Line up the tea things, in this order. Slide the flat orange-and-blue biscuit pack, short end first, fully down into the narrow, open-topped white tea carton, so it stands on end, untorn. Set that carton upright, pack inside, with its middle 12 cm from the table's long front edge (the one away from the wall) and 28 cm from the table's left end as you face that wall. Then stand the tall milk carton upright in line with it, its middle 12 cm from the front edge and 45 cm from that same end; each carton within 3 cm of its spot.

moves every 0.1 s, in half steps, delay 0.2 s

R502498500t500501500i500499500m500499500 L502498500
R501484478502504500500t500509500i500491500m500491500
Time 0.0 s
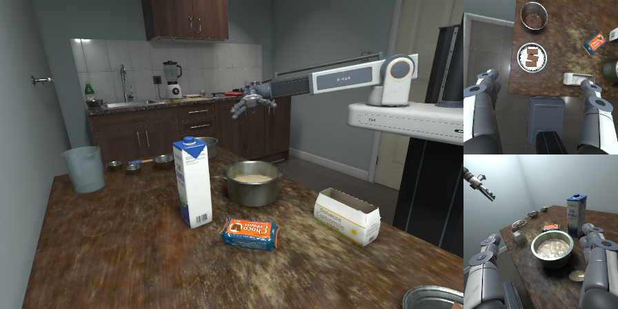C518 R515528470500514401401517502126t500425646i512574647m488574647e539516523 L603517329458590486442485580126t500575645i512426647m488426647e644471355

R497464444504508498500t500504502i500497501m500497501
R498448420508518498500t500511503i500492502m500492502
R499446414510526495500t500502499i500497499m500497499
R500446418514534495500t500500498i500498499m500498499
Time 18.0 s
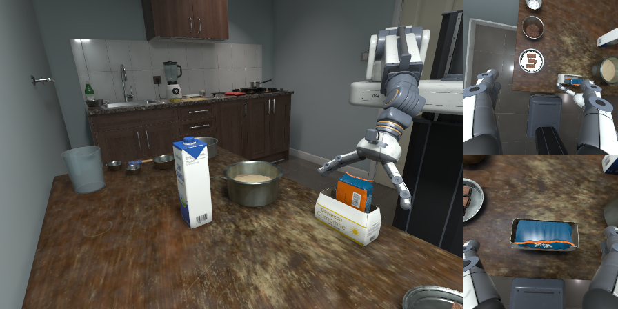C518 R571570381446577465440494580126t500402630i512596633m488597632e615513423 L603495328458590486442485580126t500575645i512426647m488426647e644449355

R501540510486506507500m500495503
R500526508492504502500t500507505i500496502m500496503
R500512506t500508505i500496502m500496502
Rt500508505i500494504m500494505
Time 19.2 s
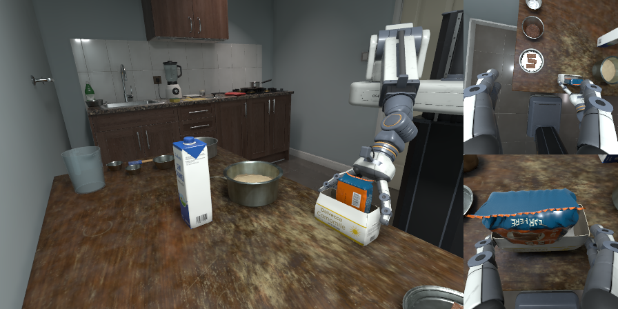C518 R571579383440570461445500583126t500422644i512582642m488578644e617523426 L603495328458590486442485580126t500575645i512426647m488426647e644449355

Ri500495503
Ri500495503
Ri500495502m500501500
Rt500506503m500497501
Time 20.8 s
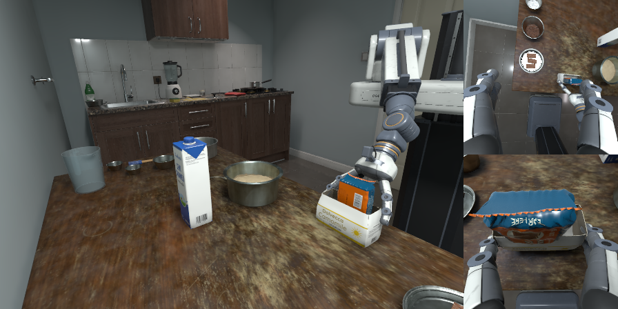C518 R572578381440570461445500583126t500425645i512571647m488575646e618523423 L603495329458590486442485580126t500575645i512426647m488426647e644449355

R527498444
R527498446
R524498453
R518498465
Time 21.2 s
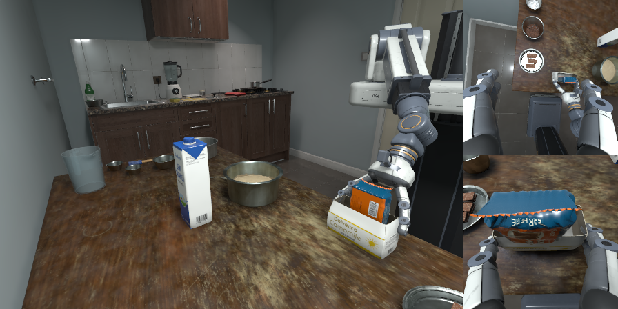C518 R577578370440570461445500584126t500425645i512571647m488575646e622523414 L603495328458590486442485580126t500575645i512426647m488426647e644449355

R513498475
R507498488
R504498496
hold
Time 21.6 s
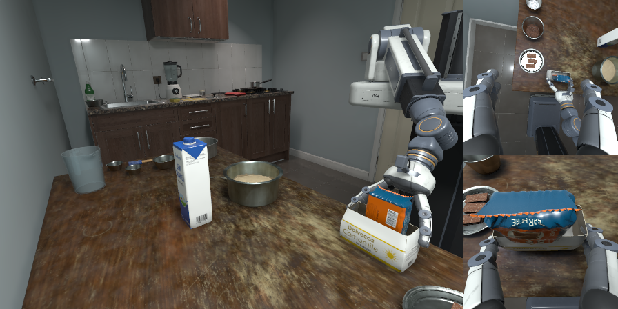C518 R580578364440570461445500584126t500425645i512571647m488575646e624524409 L603495328458590486442485580126t500575645i512426647m488426647e644449355

Rt500515505i500487504
hold
hold
R500498500
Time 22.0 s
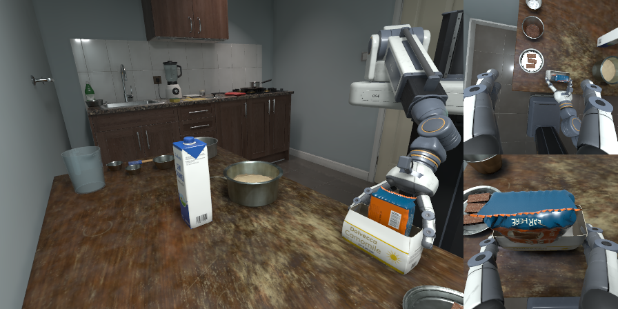C518 R581578363440570461445500583126t500425645i512571647m488575646e624524408 L603495328458590486442485580126t500575645i512426647m488426647e644449355

hold
R500500500
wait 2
Rt500507502i500493502m500493502
Rt500501500i500500501m500500501
R500498500t500499499i500502500m500502499
Rt500498499i500502499m500503498
Rt500497499i500502499m500503498
R500498502t500493497i500506496m500506496
Rt500494497i500508495m500504497
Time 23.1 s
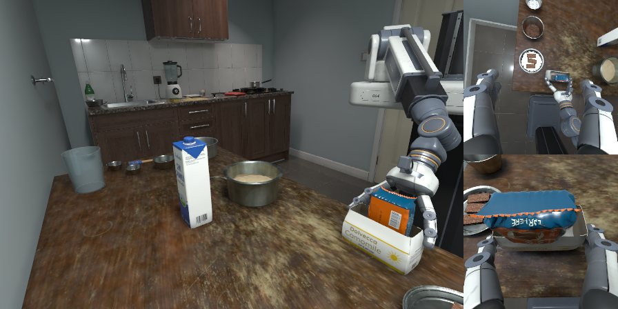C518 R581578363440570461445500583126t500422644i512575646m488577645e624524408 L603495328458590486442485580126t500575645i512426647m488426647e644449355

Rt500497498
Ri500503498
hold
hold
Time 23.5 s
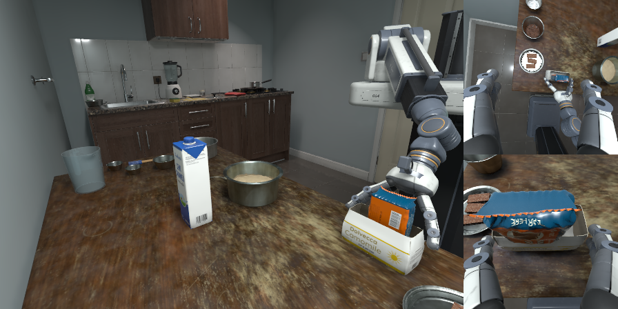C518 R581578363440570461445500583126t500417641i512582642m488581642e624524408 L603495328458590486442485580126t500575645i512426647m488426647e644449355

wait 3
R506486506
R517466513
R517440521
R507418528
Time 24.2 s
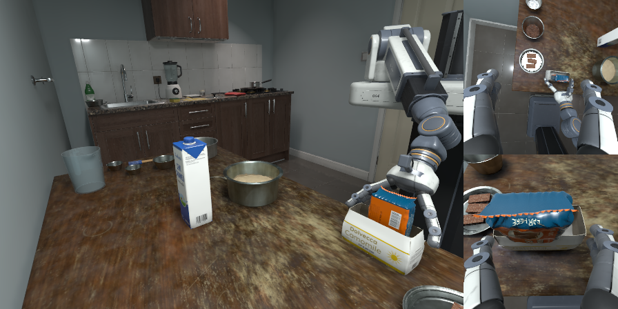C518 R582575364440570461445500583126t500417641i512582642m488582642e625521410 L603495328458590486442485580126t500575645i512426647m488426647e644449355

R483406527
R457404522504502498500
R433412516506502494500
R418420508506502492500
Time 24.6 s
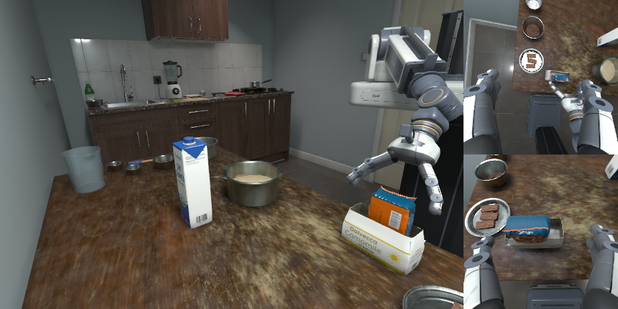C518 R579558369441571461445500584126t500417641i512582642m488582642e623506415 L604495328458590486442485580126t500575645i512426647m488426647e644449355

R410428507504502494500
R406432505502500496500
R404438507500500496500
R400444511
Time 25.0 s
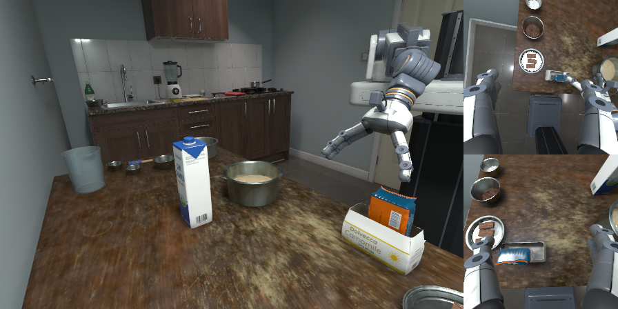C518 R561543370445575464445500584126t500417641i512582642m488582642e607493414 L603495328458590486442485580126t500575645i512426647m488426647e644449355

R399454517498498500500
R397464525
R396478536496498502500
R398490543494500504500
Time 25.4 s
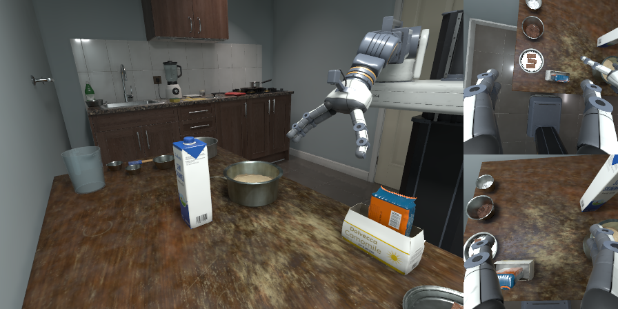C518 R543534372446575463444502583126t500417641i512582642m488582642e594486415 L603495328458590486442485580126t500575645i512426647m488426647e644449355

R401504551494500506500
R407516557494500506500
R411526561492500508500
R415536563493500512500
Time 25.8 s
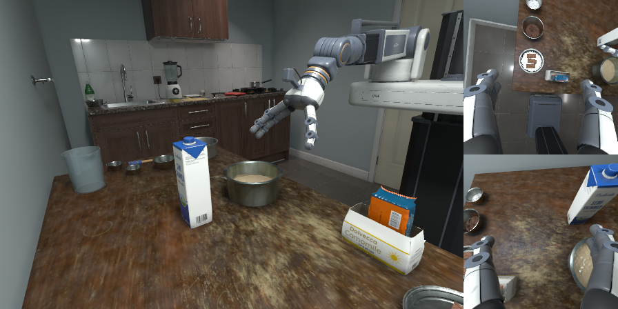C518 R519534383444572459444503583126t500417641i512582642m488582642e573487424 L603495328458590486442485580126t500575645i512426647m488426647e644449355

R419540564495502514500
R419542566497502514500
R423540564497502512500
R425538560497502510500
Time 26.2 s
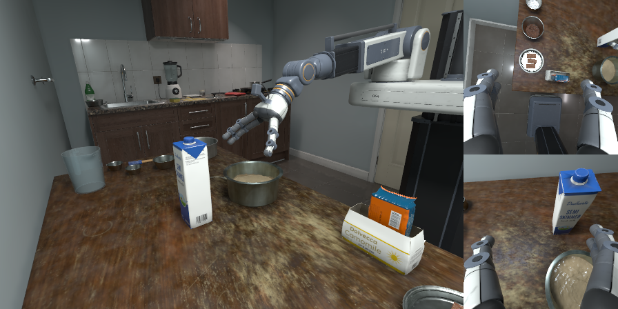C518 R502542396438565457444502583126t500417641i512582642m488582642e561497435 L603495328458590486442485580126t500575645i512426647m488426647e644449355

R444528545
R473512523
hold
R502496502
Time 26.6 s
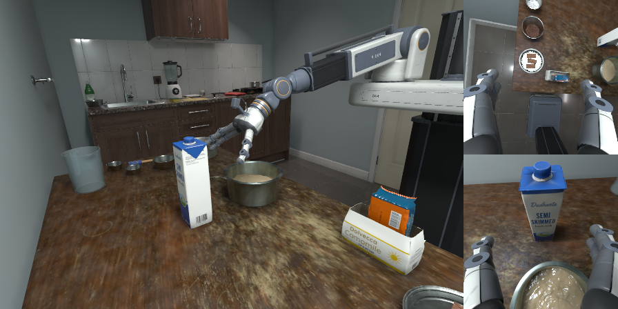C518 R490548405435562456444501583126t500417641i512582642m488582642e552504442 L603495329458590486442485580126t500575645i512426647m488426647e644449355

hold
R490500495t500507504i500496503m500497503
R471504484
R455508474i500496503m500496503
R446510473i500494503m500493503
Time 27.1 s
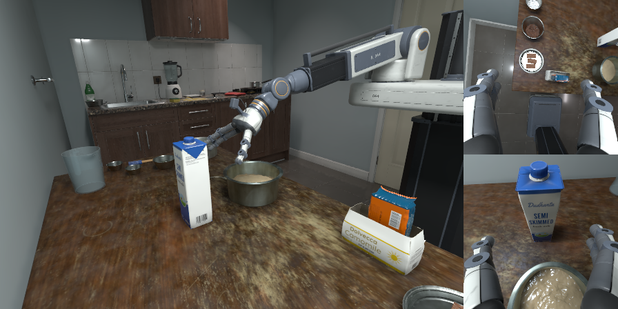C518 R488548404435562456445500583126t500420643i512581643m488581643e549505441 L603495329458590486442485580126t500575645i512426647m488426647e644449355

R448510473500500502500t500502501i500493503m500492503
R453510474i500493502m500493502
R459508478t500502501m500496501
R467506484t500503500i500495500m500495500
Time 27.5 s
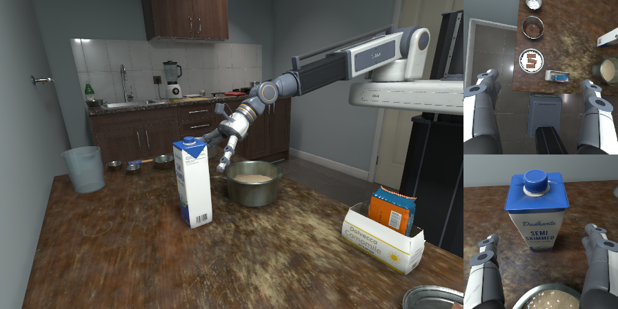C518 R477551398434562456445500583126t500424645i512574646m488574646e538508435 L603495328458590486442485580126t500575645i512426647m488426647e644449355

R479502489t500504500i500496500m500495500
Rt500504500i500496500
R500496500t500504500i500496500m500496500
Rt500504500i500496500m500496500
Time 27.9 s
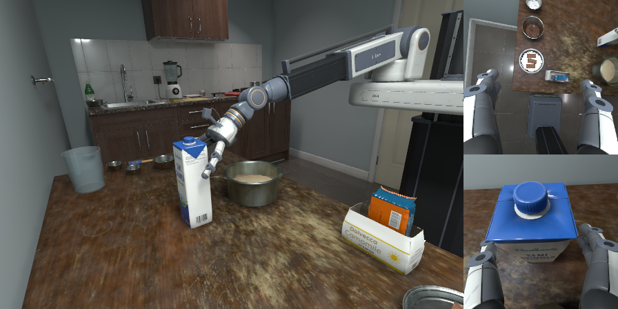C518 R471553395434562456445500583124t500428646i512568647m488568647e534509432 L603495328458590486442485580126t500575645i512426647m488426647e644449355

Rt500504500i500496500m500496500
Rt500503500i500496500m500496500
Rt500503500i500496500m500496500
Rt500503500i500496500m500496500
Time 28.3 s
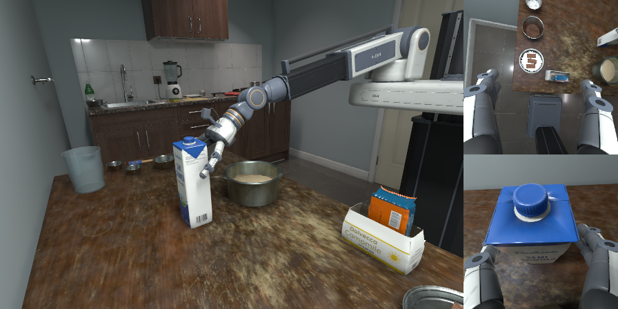C518 R471552395434561456445500583111t500434646i512562647m488562647e533509432 L603495328458590486442485580126t500575645i512426647m488426647e644449355

Rt500504500i500496500m500496500
Ri500496500m500496500
Rt500504500i500496500m500496500
Ri500496500m500496500
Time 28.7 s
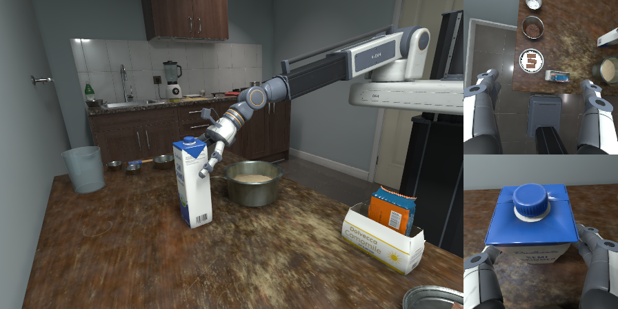C518 R471552395434561456445500583103t500438646i512558647m488558647e533509432 L603495328458590486442485580126t500575645i512426647m488426647e644449355

Rt500504500i500496500m500496500
Ri500496500m500496500
Rt500504500i500496500m500496500
Rt500504500i500496500m500496500
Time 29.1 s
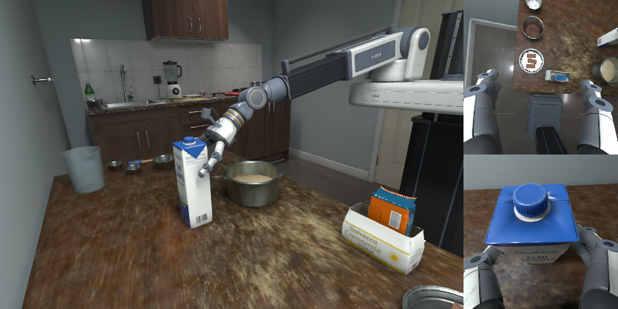C518 R471552395434561456445500583094t500442646i512553647m488553647e533509432 L603495328458590486442485580126t500575645i512426647m488426647e644449355

Rt500504500i500496500m500496500
Rt500504500i500496500m500496500
Rt500504500i500495500m500495500
Rt500504500i500495500m500495500
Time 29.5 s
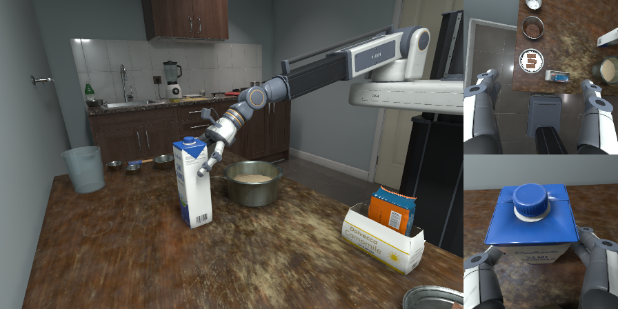C518 R471552395434561456445500583085t500447646i512549647m488548647e533509432 L603495328458590486442485580126t500575645i512426647m488426647e644449355

Rt500504500i500495500m500495500
Rt500504500i500495500m500495500
Rt500504500i500495500m500495500
Rt500504500i500495500m500495500
